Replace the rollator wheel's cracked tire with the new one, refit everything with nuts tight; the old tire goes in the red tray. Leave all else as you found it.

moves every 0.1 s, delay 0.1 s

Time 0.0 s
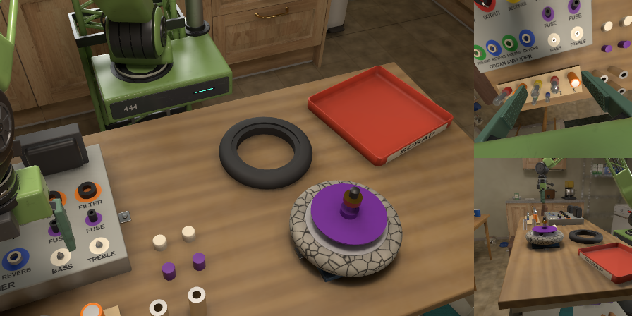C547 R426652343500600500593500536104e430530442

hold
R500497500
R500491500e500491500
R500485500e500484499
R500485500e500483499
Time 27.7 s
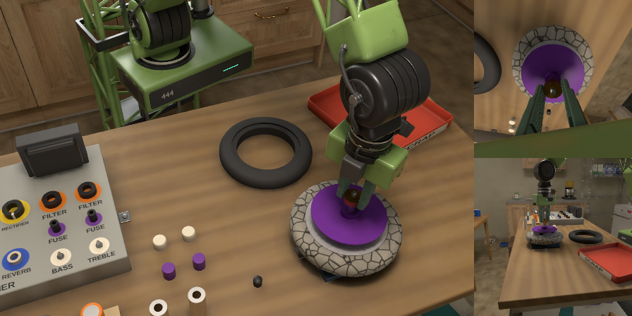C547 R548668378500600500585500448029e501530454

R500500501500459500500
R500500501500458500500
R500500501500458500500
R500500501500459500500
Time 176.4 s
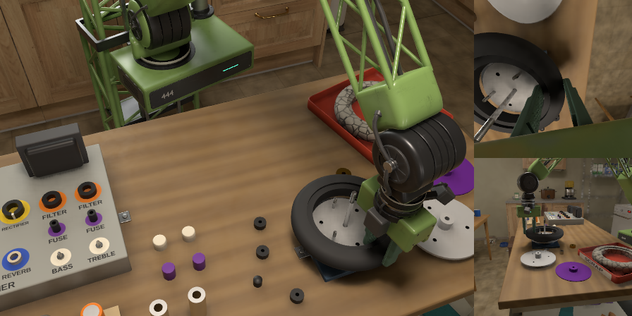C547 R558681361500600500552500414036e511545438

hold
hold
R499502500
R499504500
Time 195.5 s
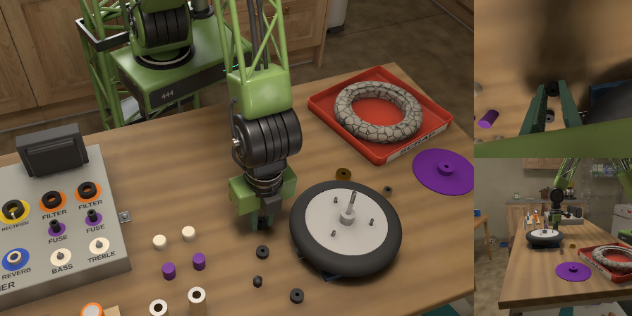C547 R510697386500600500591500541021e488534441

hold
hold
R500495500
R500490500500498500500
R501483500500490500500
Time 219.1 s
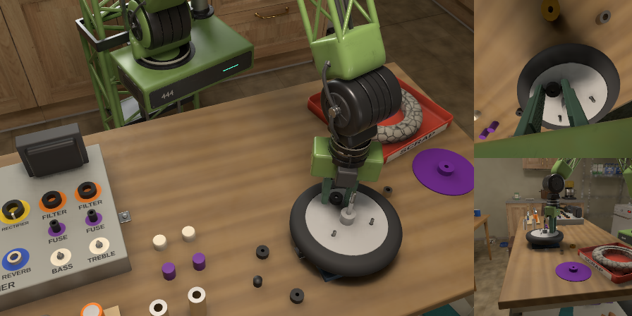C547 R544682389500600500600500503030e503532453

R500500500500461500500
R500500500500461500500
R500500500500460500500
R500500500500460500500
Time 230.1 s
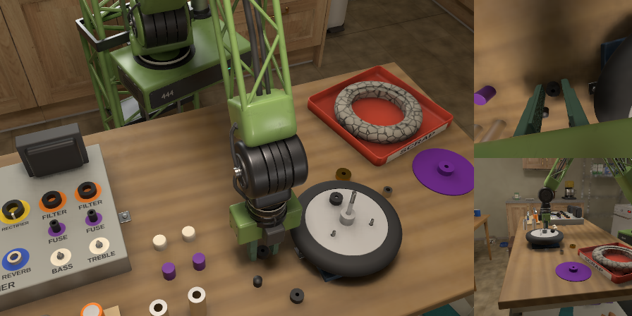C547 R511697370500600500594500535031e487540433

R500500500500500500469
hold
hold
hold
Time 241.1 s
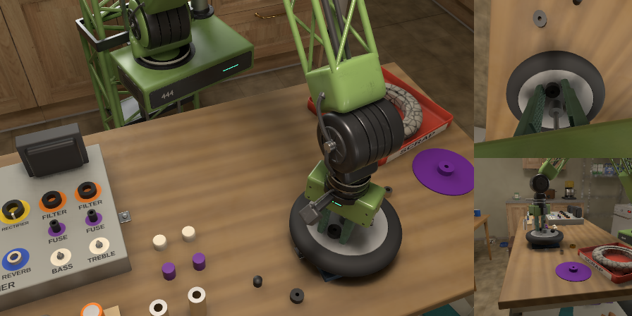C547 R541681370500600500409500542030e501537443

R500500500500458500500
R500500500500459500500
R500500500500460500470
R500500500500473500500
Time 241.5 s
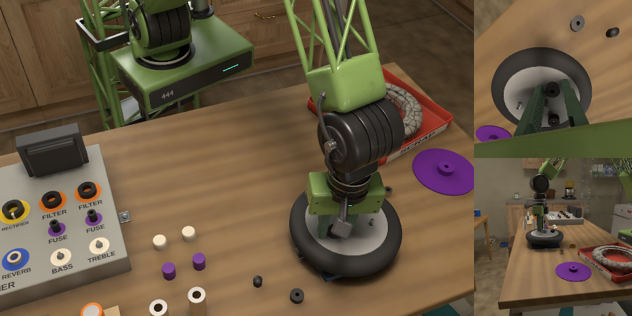C547 R541681370500600500402500482030e501537443

R500500500500489500500
hold
hold
hold
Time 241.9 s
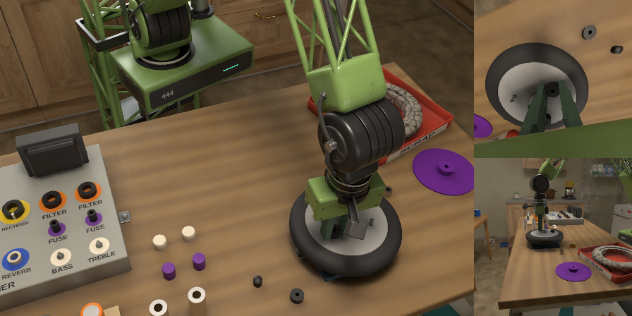C547 R541682370500600500404500472021e501537443

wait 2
R500500500500517500500
R500500500500535500500
R500500500500541500500
R500500499500541500500
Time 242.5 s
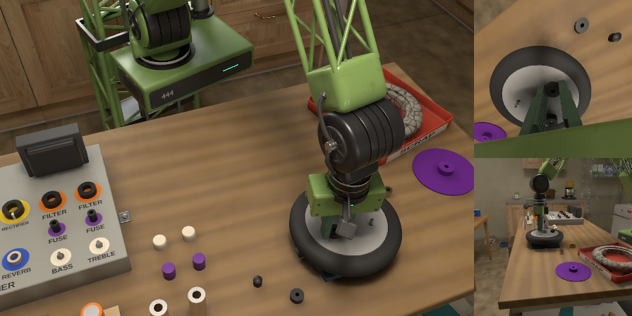C547 R541682370500600500400500505021e501537443

R499500499500542500500
R499500500500542500500
R499500500500541500500
R499500500500541500500
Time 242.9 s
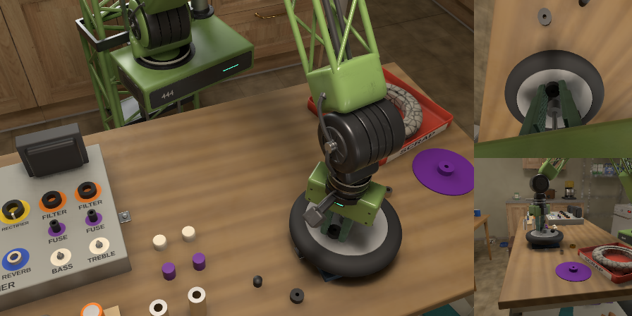C547 R541682370500600500422500562021e501538443

R499500500500541500500
R499500500500541500500
R499500500500540500500
R499500500500540500500
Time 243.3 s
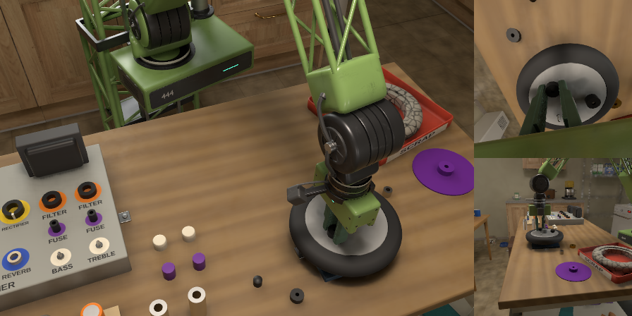C547 R541682370500600500472500596021e501538442

R498500500500540500500
R498500500500540500500
R498500501500540500500
R499500501500540500500
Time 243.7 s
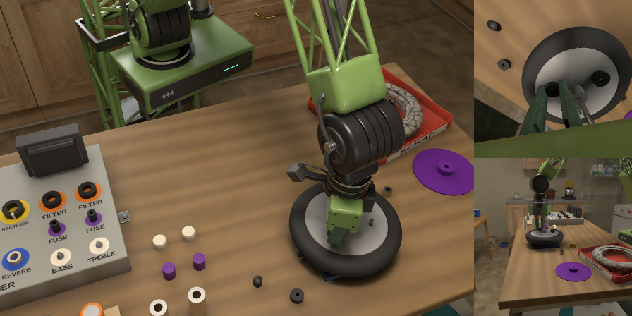C547 R541682370500600500532500595021e501538443

R499500501500540501500
R499500501500540501500
R498500501500540500500
R498500501500540500500
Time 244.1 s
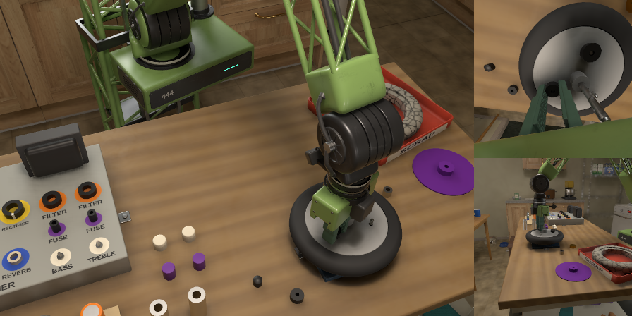C547 R541682370501600500580500560021e501537443

R499500501500540501500
R499500501500540501500
R499500501500540500500
R499500501500540500500
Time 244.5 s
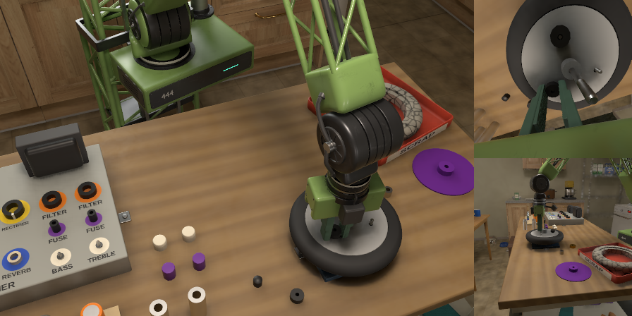C547 R541682370500600500600500504021e501537443

R499500501500540500500
R500500501500540500500
R500500501500540500500
R500500501500540500500
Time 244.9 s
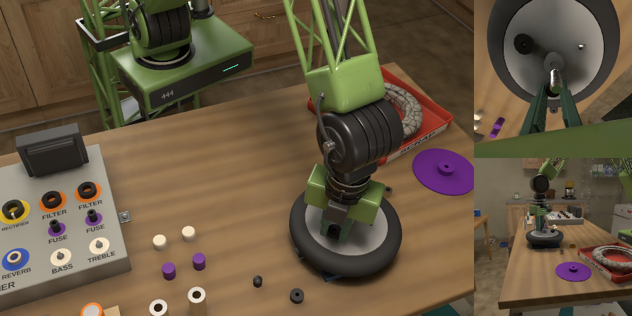C547 R541682370500600500584500446021e501537443

R500500501501540500500
R500500501501540500500
R500500501500540500500
R500500501500532500510
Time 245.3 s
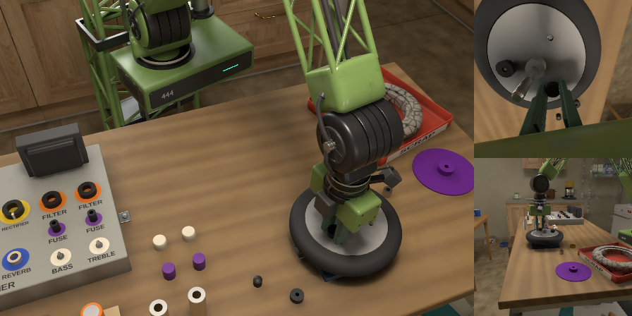C547 R541682370500600500539500408021e501537443

R500500500501517500509
hold
R500500500500500500500
R500499501500492500500
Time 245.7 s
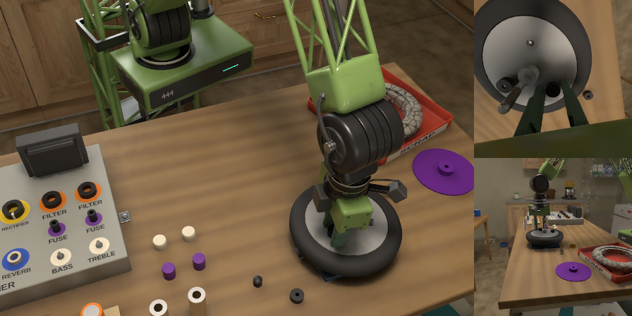C547 R541682370500600500517500401030e501538443

R500500500500476500500
R500500499500464500500
R500500500500460500500
R500500500500460500500
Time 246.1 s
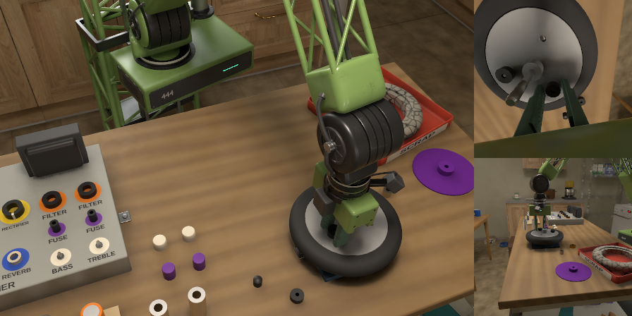C547 R541682370500600500553500415030e501537443

R500500500500460500500
R500500500500460500500
R500500500500460500500
R500500500500460500500
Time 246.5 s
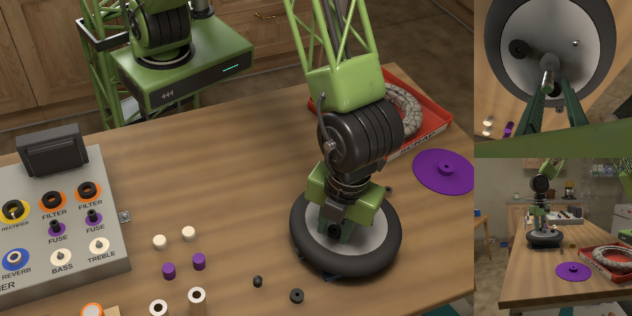C547 R541682370500600500592500461030e501537443

R500500500500460500500
R500500500500461500500
R500500500500461500500
R500500500500460500500
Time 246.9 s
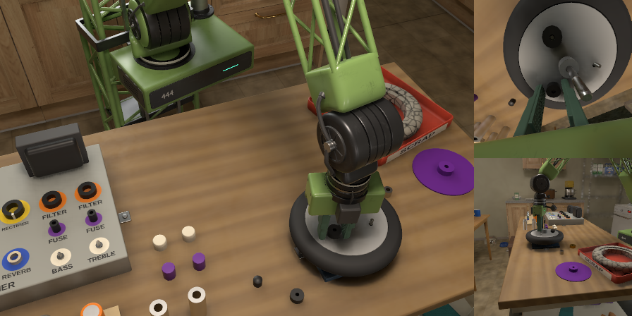C547 R541682370500600500598500519030e501537443

R500500500500460500500
R500500500500460500500
R500500500500460500500
R500500500500460500500
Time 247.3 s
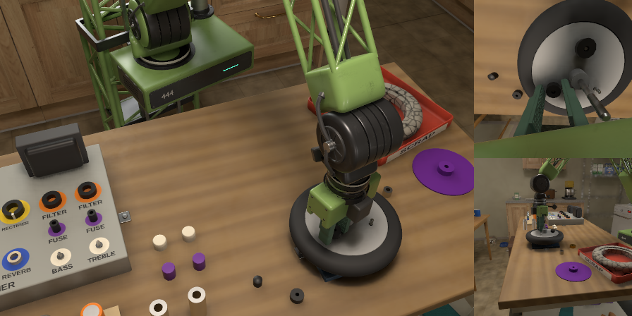C547 R541682370500600500570500572030e501537443

R500500500500460500500
R500500500500460500500
R500500500500460500500
R500500500500460500500
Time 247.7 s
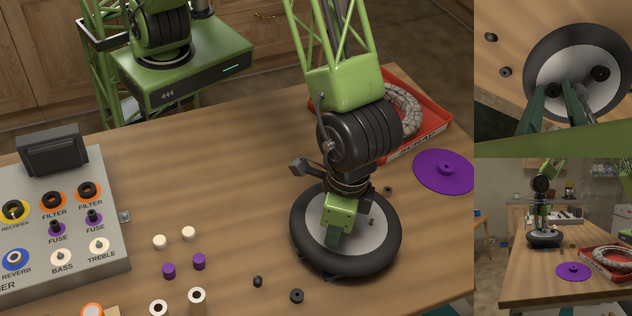C547 R541682370500600500517500599030e501537443

R500500500500460500500
R500500500500460500500
R500500500500460500500
R500500500500460500500
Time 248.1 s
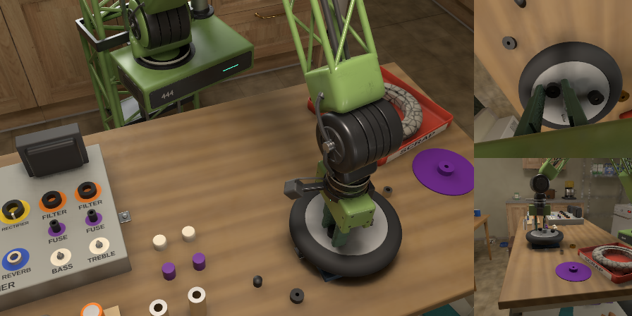C547 R541682370500600500458500591030e501537443

R500500500500459500500
R500500500500458500500
R500500500500458500500
R500500500500459500500
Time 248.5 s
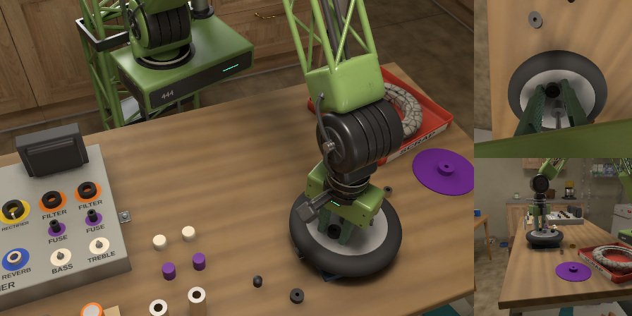C547 R541682370500600500413500549030e501537443

R500500500500459500500
R500500500500459500500
R500500500500460500470
R500500500500473500500
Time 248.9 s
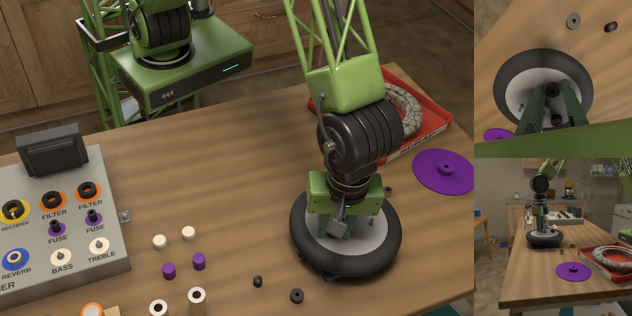C547 R541682370500600500401500489030e501538443

R500500500500489500500
hold
hold
hold
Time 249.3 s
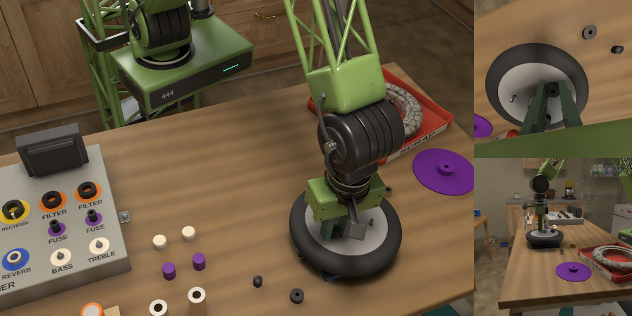C547 R541682370500600500404500472021e501538443

R500500500500518500500
R500500500500535500500
R500500500500541500500
R499500500500541500500
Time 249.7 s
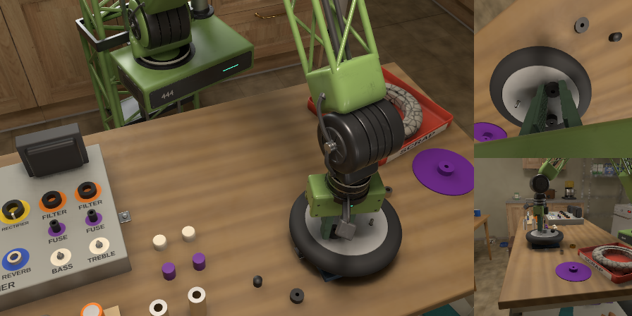C547 R541682370500600500400500505021e501538442

R499500500500541500500
R499500500500542500500
R499500500500542500500
R499500500500541500500
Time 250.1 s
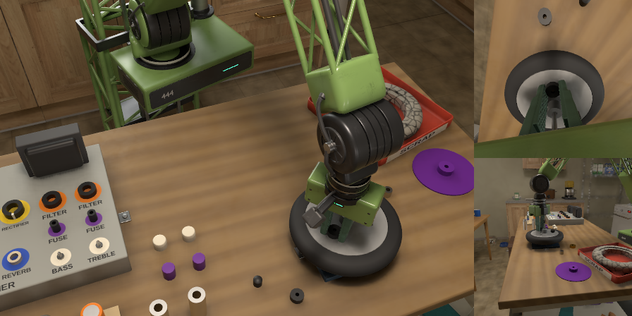C547 R541682370500600500422500563021e501538443

R499500500500541500500
R499500500500541500500
R499500500500540500500
R499500500500540501500
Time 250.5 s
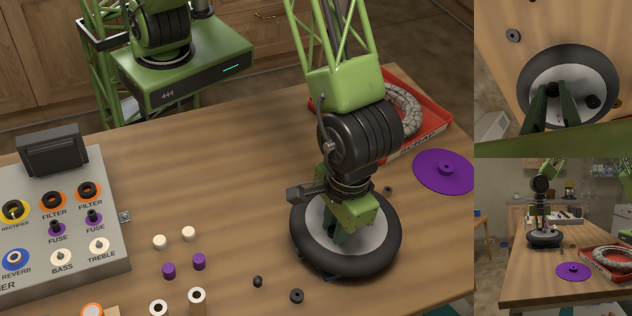C547 R541682370500600500473500596021e501537443

R499500500500540501500
R499500500500540500500
R499500500500540500500
R499500500500540501500
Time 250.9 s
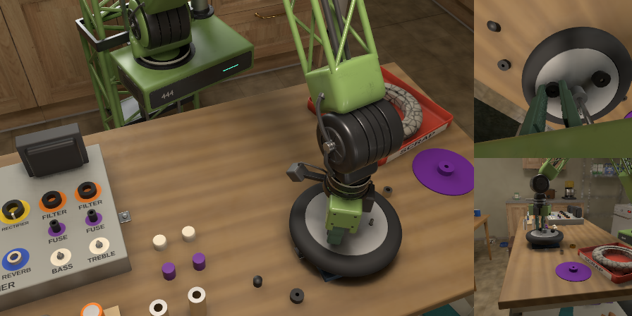C547 R541682370501600500532500595021e501537443

R499500500500540500500
R499500500500540500500
R499500500500540500500
R499500500500540500500
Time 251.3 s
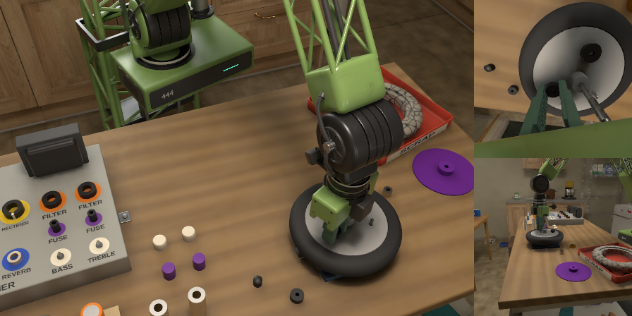C547 R541682370500600500580500560021e501537443

R499500501500540500500
R499500501500540500500
R499500501501539500500
R499500501501539500500
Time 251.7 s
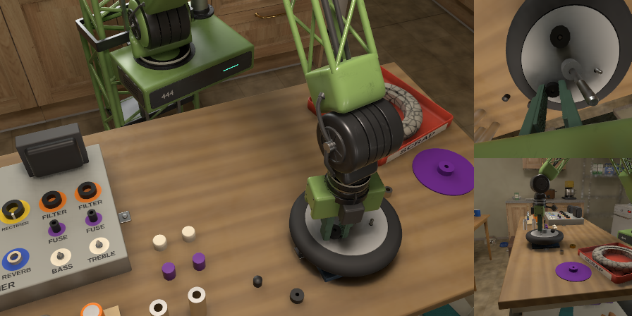C547 R541682370500600500600500503021e501537443

R499500501500540500500
R500500501500540500500
R500500501501540500500
R500500500500540500500
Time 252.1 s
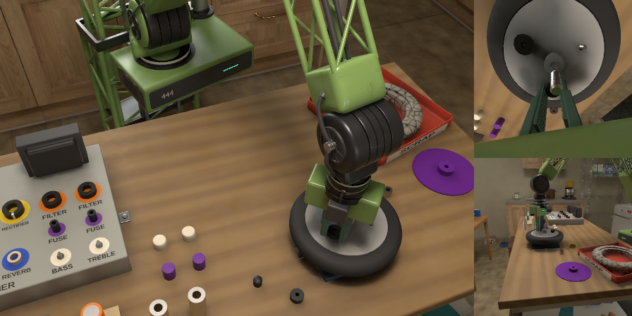C547 R541682370500600500584500446021e501538443

R499500500500540500500
R500500500500540500500
R500500500500540500500
R500500500500532500510
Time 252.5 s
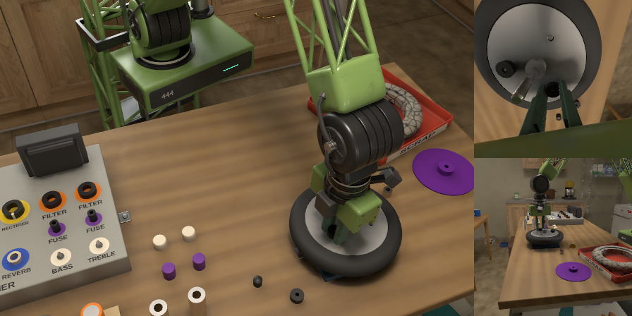C547 R541682370500600500539500408021e501538443

R500500500500517500509
hold
hold
R500500500500492500500
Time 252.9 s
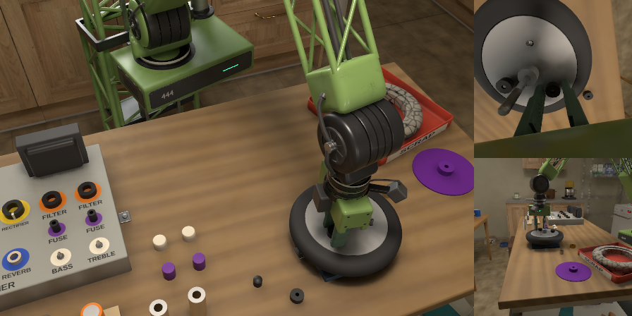C547 R541682370500600500517500401030e501538443

R500500500500476500500
R500500500500464500500
R500500500500460500500
R500500500500460500500
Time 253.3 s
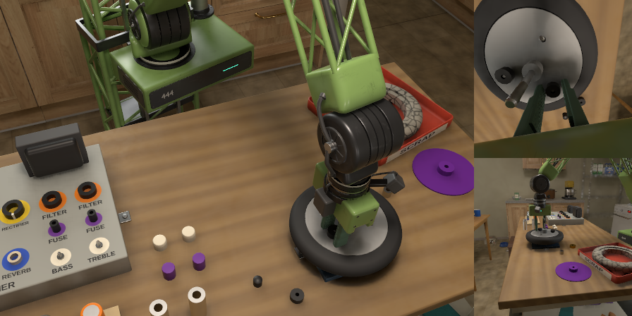C547 R541682370500600500553500415030e501538443

R500500500500460500500
R500500500500460500500
R500500500500460500500
R500500500501460500500
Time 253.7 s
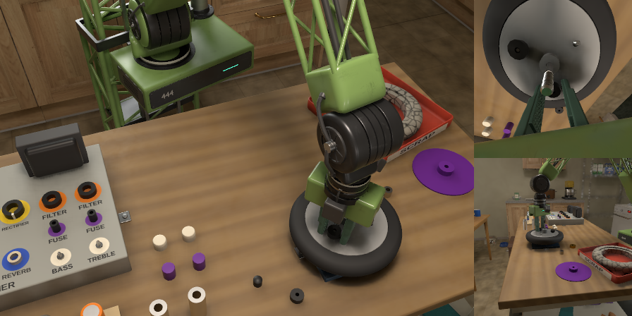C547 R541682370500600499592500461030e501537443

R500500500501461500500
R500500500500461500500
R500499500500460500500
R500500500500460500500
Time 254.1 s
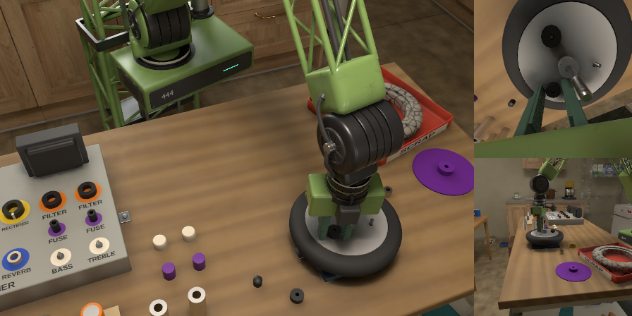C547 R541682370500600500598500519030e501538443

R500500500500460500500
R500500500500460500500
R500500500500460500500
R500500500500460500500
